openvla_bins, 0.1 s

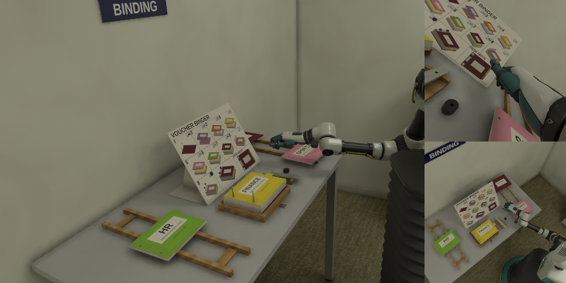R 289 52 1586, -44 73 52, -80 -58 13, 0, tips 64 96 80, 23 64 94, 5 65 99, -12 61 94, -30 55 81. Base. Camera 696, -9 -93 -36

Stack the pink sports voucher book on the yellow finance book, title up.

128 128 128 128 128 128 0 128 128 128 128 128 128 128 128 128 128 128 128 128 128 128 123 115 128
